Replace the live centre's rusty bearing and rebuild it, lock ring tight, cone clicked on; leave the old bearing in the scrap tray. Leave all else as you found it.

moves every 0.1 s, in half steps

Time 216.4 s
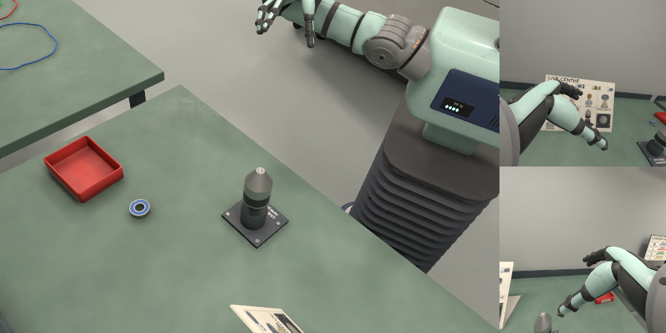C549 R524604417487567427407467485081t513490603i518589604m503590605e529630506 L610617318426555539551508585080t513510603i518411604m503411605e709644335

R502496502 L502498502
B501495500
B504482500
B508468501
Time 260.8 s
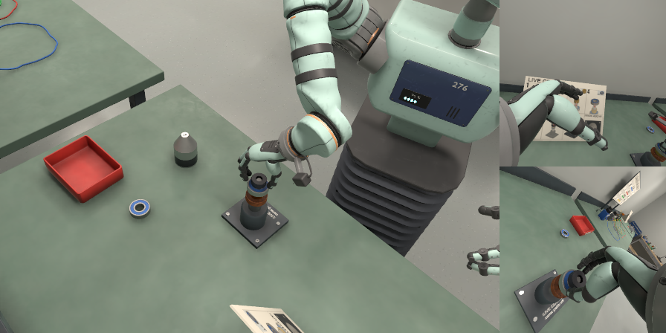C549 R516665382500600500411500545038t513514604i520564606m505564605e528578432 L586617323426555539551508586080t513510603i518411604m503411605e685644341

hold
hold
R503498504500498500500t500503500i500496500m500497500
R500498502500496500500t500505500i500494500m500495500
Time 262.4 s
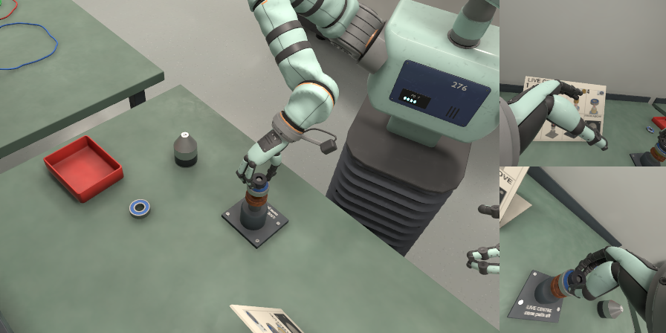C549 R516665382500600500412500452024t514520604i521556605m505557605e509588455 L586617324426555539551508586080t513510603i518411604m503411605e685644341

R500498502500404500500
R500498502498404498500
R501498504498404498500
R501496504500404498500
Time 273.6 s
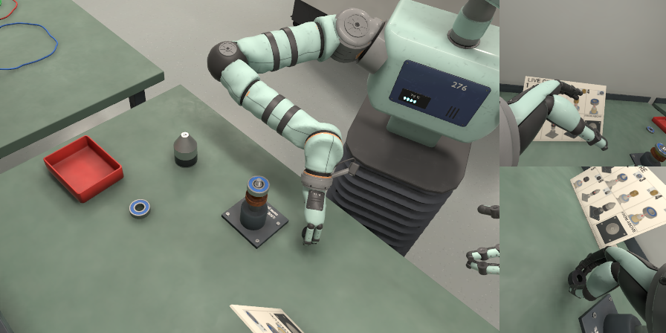C549 R547697371500600500483500401024t512521604i520557606m505558605e498641446 L586617324426555539551508586080t513510603i518411604m503411605e685644341

R500522502
hold
R500500502
hold
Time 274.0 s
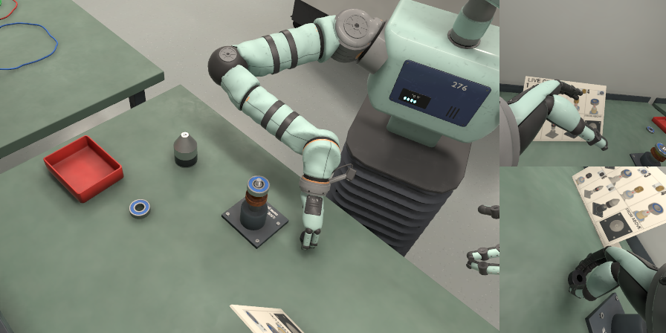C549 R547701371500600500483500401024t512521604i520557606m505558605e498643446 L586617324426555539551508586080t513510603i518411604m503411605e685644341

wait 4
R500496502
hold
hold
R500498502500502500500t502514497i499492498m500493498
R500498502500504500500t501505499i500497499m500498499
R500496502500504500500t500499500i500501500m500501500
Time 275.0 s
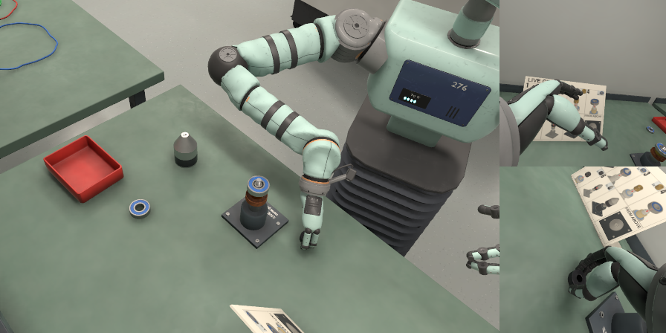C549 R547701372500600500482500402025t513520604i521557606m505558605e498643446 L586617324426555539551508586080t513510603i518411604m503411605e685644341

R500492502500504500500i500501500
R500472502500504500500t500499500i499502500m500502500
R497446505498506500500t500498500i499502500m500502500
R483422509500508500500t500495500i500507500m500506500
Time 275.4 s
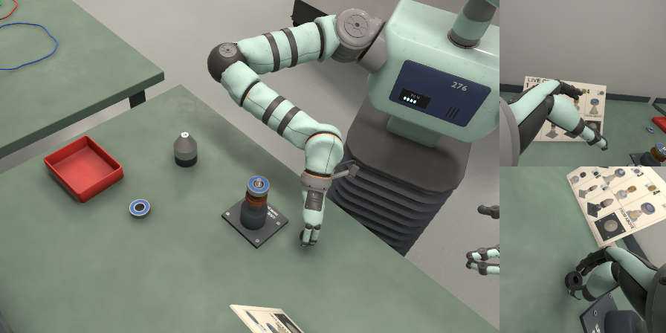C549 R547695372500600500478500402030t513518604i520560606m505560605e498640446 L586617323426555539551508586080t513510603i518411604m503411605e685644341

R466408514500512500500t500489500i500511500m500511500
R449410520500514500500t500487500i500513500m500513500
R435418524500516500500t500491500
R431420525500518500500
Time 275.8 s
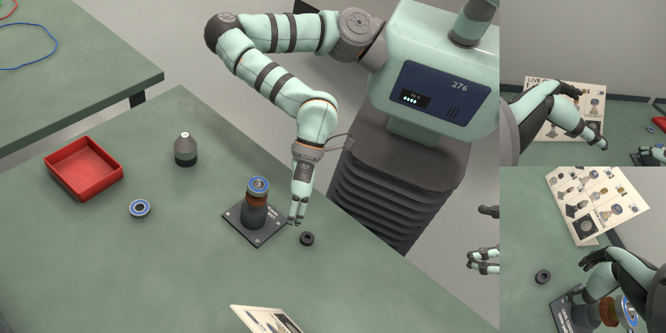C549 R536677375500600500468500405055t512506604i520573606m506573605e495626456 L586617324426555539551508586080t513510603i518411604m503411605e685644341

R429420525500518500500
R429422525502516500500
R433432524502516502500
R451482519500512502500
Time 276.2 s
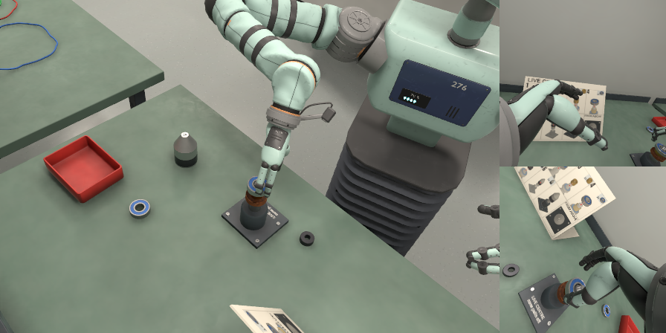C549 R520661381500600500456500410058t512504604i520575606m505574605e495616469 L586617324426555539551508586080t513510603i518411604m503411605e685644341

R470534512500508500500
R487548506
R498536502
R502518502
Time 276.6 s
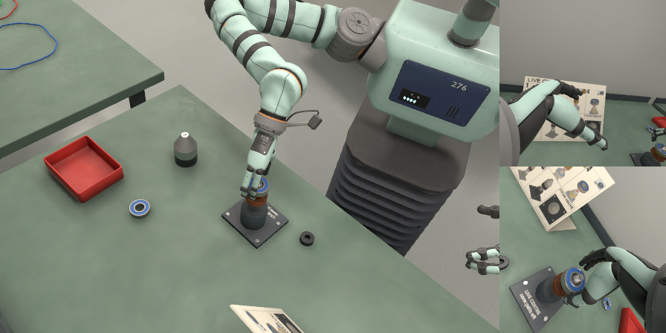C549 R516669382501600500453500412058t512504604i520575606m505574605e495619471 L586617324426555539551508586080t513510603i518411604m503411605e685644341

Re501498496
hold
hold
Rt500504500i500499500m500497500
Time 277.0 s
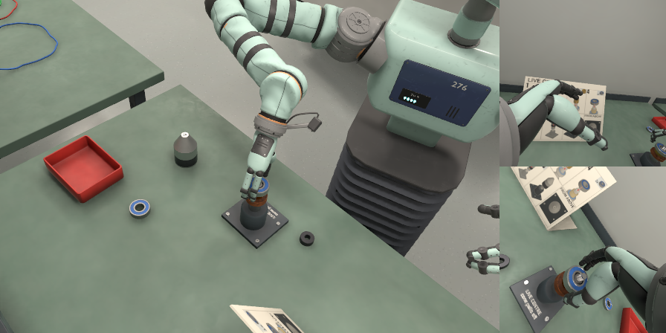C549 R516669382500600500453500412058t512504604i520575606m505574605e495619471 L586617324426555539551508586080t513510603i518411604m503411605e685644341

Rt500510500i500493500m500492500
Rt500511500i500490500m500489500
Rt500505500i500490500m500495500
Rt500498500i500496500m500495500
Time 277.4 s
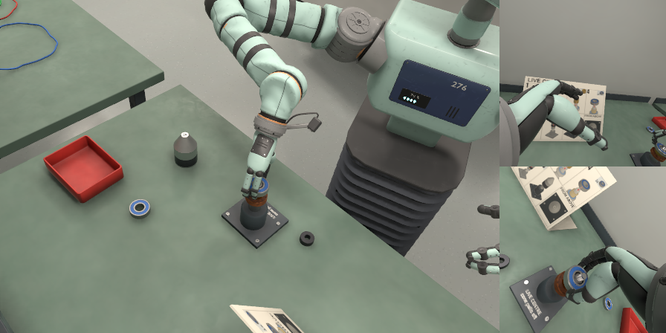C549 R516669382500600500453500412043t512511605i520566606m505567605e495619471 L586617324426555539551508586080t513510603i518411604m503411605e685644341

Rt500504500m500498500
Rt501515498i499495499m500494499
Rt502525495i499490498m500491497
Rt502526495i499489498m500489497
